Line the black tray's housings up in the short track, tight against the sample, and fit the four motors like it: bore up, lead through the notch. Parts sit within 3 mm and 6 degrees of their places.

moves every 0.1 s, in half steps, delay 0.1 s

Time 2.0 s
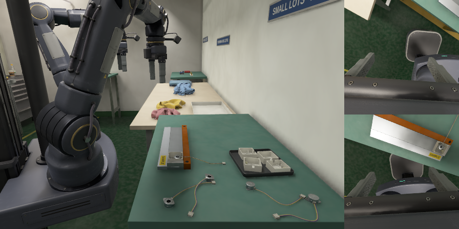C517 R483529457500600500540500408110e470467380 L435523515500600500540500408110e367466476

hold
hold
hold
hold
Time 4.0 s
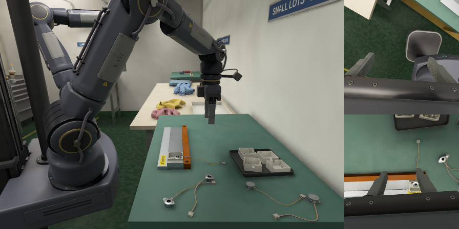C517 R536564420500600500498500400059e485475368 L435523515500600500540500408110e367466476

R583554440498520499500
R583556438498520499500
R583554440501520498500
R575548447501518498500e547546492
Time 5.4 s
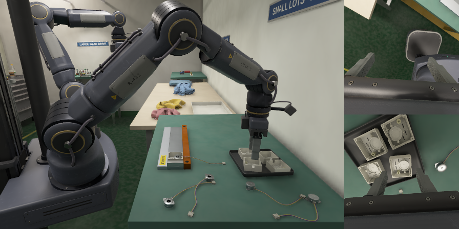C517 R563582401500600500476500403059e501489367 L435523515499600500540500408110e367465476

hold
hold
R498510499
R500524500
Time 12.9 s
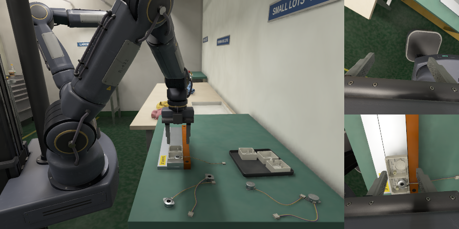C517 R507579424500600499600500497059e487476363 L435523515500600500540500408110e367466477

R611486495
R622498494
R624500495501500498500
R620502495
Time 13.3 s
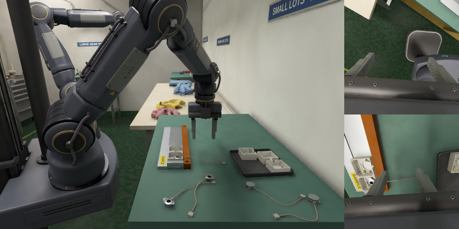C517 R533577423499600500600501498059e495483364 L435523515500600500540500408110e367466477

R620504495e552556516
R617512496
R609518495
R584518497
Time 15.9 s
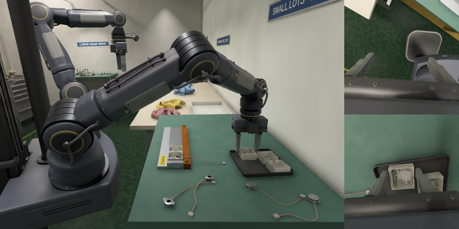C517 R566591422500600500600500497053e511505372 L435523515499600500540500408110e367466476

R498498499500500500497
hold
R499498497501500498497
hold
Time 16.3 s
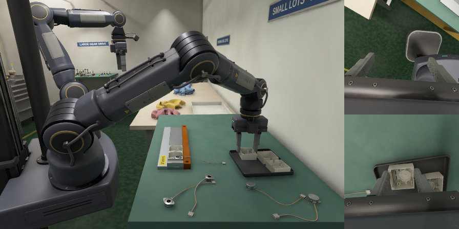C517 R566591422500600500600500497050e511504372 L435523515499600500540500408110e367466476

hold
R498498499500500500497
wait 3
R498482499
R496464500
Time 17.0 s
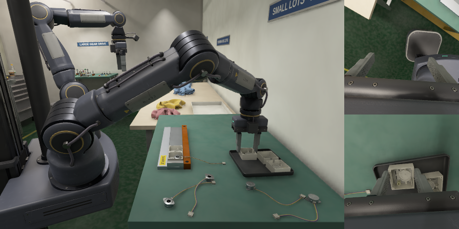C517 R566590422500600501600500497050e511504372 L435523515499600500540500408110e367466476

R486444503
R468436508
R436456516
R408480526
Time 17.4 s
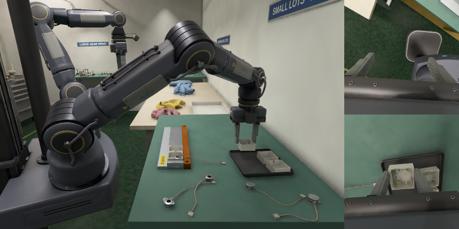C517 R561579423500600501600500497050e506495370 L435523515499600500540500408110e367466476

R393496530
R391498531e469462495
R391498531e472468499
R391498531
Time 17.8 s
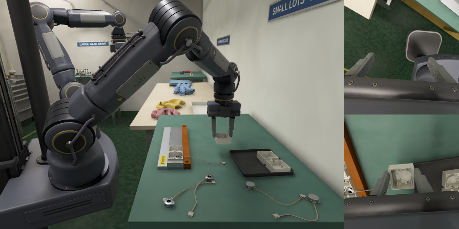C517 R538578430501600501600499497050e499486370 L435523515499600500540500408110e367466476

R389500531
R391502530
R394508528500502500500
R406516527
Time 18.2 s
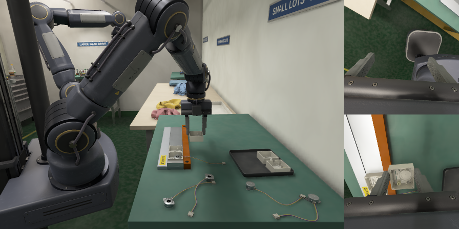C517 R514578437501600501600499497050e492480373 L435523515499600500540500408110e367466477

R429516519
R454512511
R479506504
R494502499
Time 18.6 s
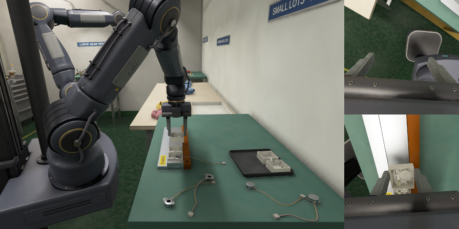C517 R501582441501600500600499497050e490479377 L435523515499600500540500408110e367466477

hold
hold
R500512496
R499524493
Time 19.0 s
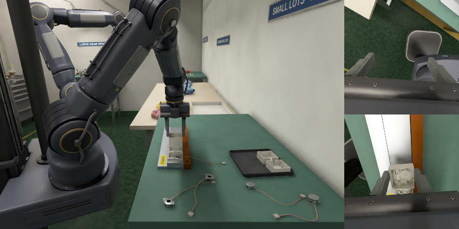C517 R501583441501600500600499497050e491479378 L435523515500600500540500408110e367466477

R499530493502500501500
R498528495
R498518495
R499508493
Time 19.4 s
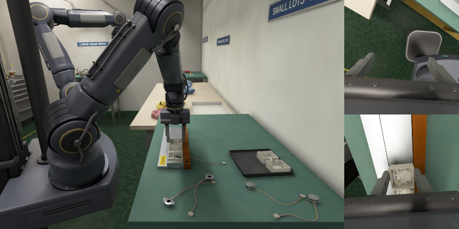C517 R501589440500600501600500497050e493481379 L435523515499600500540500408110e367466477

hold
hold
hold
R499498497500500500509
hold
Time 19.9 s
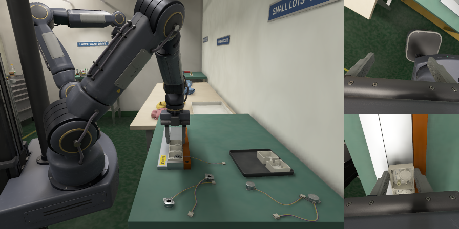C517 R501589440500600501600500497050e493481379 L435523515500600500540500408110e367466477

hold
hold
hold
hold
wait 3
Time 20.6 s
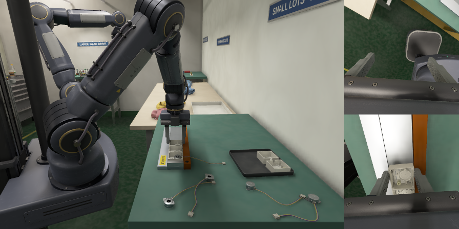C517 R501589440500600501600500497059e493481379 L435523515500600500540500408110e367466477

hold
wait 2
R498482499
R503464497
R521448492500510500500
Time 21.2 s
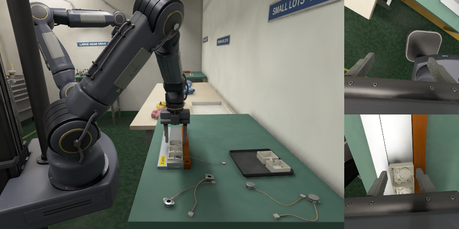C517 R501585440500600501600500497059e491480377 L435523515499600500540500408110e367466477

R542446483500524500500
R575460473500540500500
R597484466500552500500
R608498462500558500500
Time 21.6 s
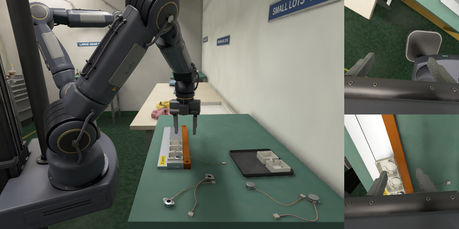C517 R516577435500600501595500469059e491479372 L435523515500600500540500408110e367466477

R607500459500558500500e525522491
R607498459500558500500e528526495
R608496462500558500500e530528502
R610498462498558499500e531532509
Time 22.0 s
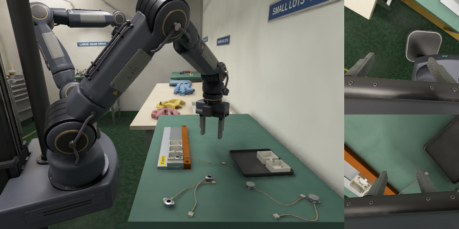C517 R540577426500600501573501432059e496484371 L435523515500600500540500408110e367466476

R609500460498558499500
R609504460501560498500
R608506462501560498500
R600512465498556499500
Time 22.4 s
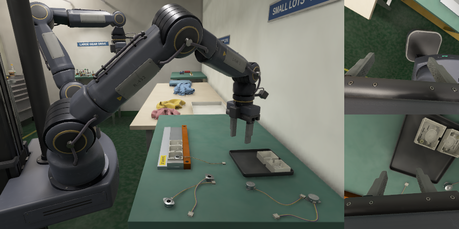C517 R564578418500600501537501407059e504493374 L435523515500600500540500408110e367466476

R595516467498552499500
R571514476501538498500
R544510484501524498500
R519504491501512498500
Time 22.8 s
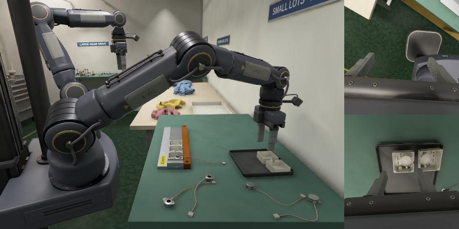C517 R580581413500600500507500400059e511505378 L435523515500600500540500408110e367466476

R506500496
hold
hold
hold
hold
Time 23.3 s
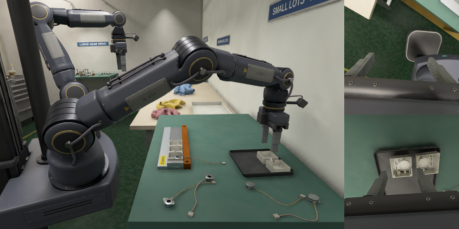C517 R581582412500600500506500400059e512506378 L435523515499600500540500408110e367466476

hold
R497498501
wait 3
R499512497
R499524497
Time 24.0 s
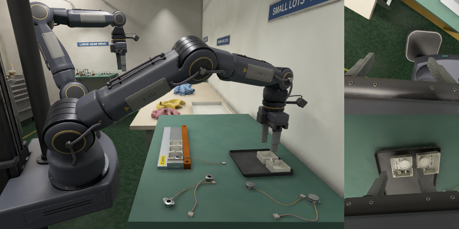C517 R581582413500600500506500400059e512506379 L435523515499600500540500408110e367466476

R497530497
R498528499
R498524499
R498520499
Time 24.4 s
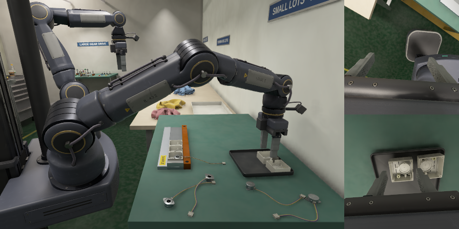C517 R581588412500600500506500400059e513509379 L435523515499600500540500408110e367466476

R498512499
hold
hold
hold
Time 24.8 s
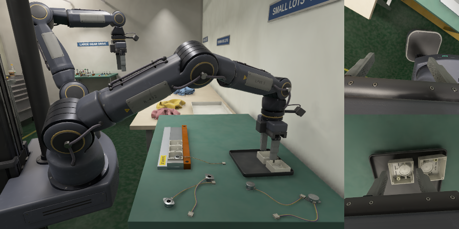C517 R581589412501600499506499400059e513509379 L435523515500600500540500408110e367465477

R496510498502500501497
hold
hold
hold
R498510499504500502497
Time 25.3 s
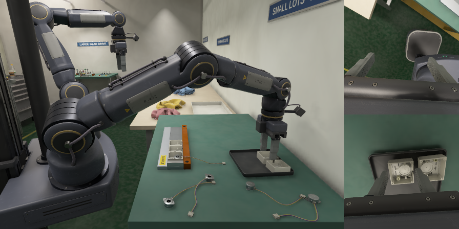C517 R581589412501600499506499400056e513509379 L435523515500600500540500408110e367465477

hold
R498508499502500501497
hold
R496504498502500501497
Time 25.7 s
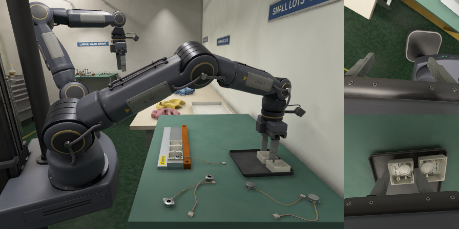C517 R581590412500600499505499400051e513510379 L435523515499600500540500408110e367466477

hold
R496502498502500501497
hold
hold
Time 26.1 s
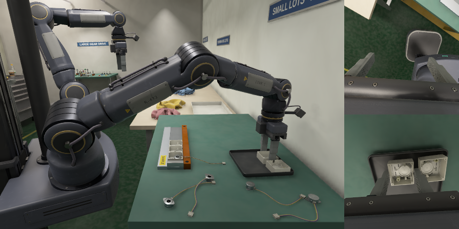C517 R581590412500600500505500400050e513509379 L435523515500600500540500408110e367466476

R498482499
R496462500500498500500
R481442509501490498500
R457436519500480500500
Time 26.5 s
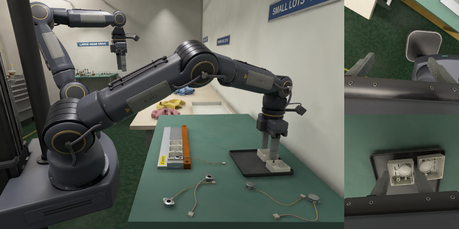C517 R580585413500600500507500400050e511505378 L435523515499600500540500408110e367466476

R427454534500462500500
R403484548500448500500
R390496553500442500500e465450485
R387496556500442500500e468458488
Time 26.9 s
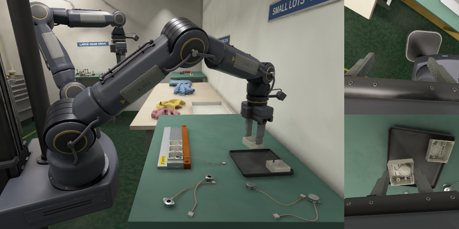C517 R563578421501600500537500407050e503492376 L435523515499600500540500408110e367466476

R388498552499442502500e471464496
R388498554501440503500
R389498555502440501500
R389496555500442500500
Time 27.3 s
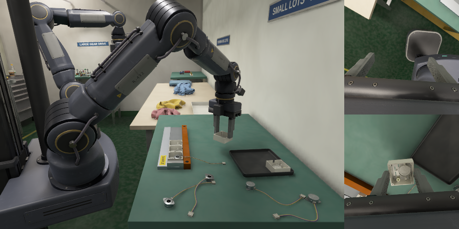C517 R539578433501600500573500432050e497485376 L435523515499600500540500408110e367466476

R388498554500442500500
R391500551499442502500
R391508551499442502500
R401516547500448500500
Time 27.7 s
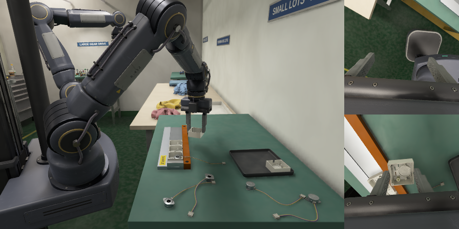C517 R516578445501600500595499470050e493481381 L435523515499600500540500408110e367466476

R423518537502458501500
R451514523502472501500
R476508509
R491502501500496500500
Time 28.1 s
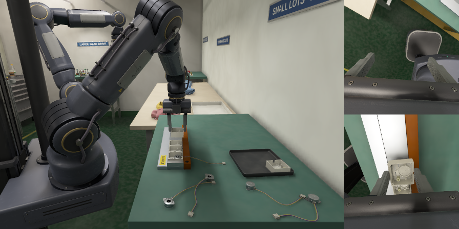C517 R501581452501600500600499497050e492482385 L435523515499600500540500408110e367466477

hold
hold
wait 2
R501498498
hold
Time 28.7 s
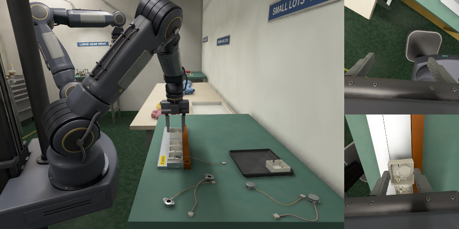C517 R501581452501600500600499498050e492482386 L435523515500600500540500408110e367466476

hold
R499500497
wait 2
R498512495
R499526493
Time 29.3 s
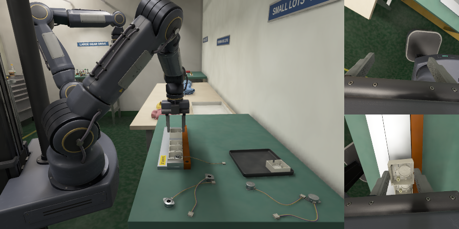C517 R501582452501600500600499498050e492482386 L435523515500600500540500408110e367466476

R499530493
R500526496
R499518493
R499508491
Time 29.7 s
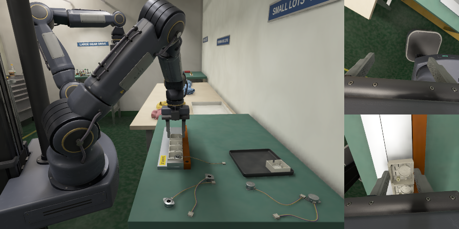C517 R501588451500600500600500498050e494484387 L435523515499600500540500408110e367466477

hold
R500500496
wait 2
R499500497500500500509
hold
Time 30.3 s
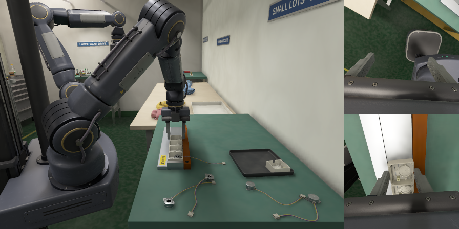C517 R501588450501600500600499498050e494484387 L435523515500600500540500408110e367466477

hold
hold
hold
R498498499
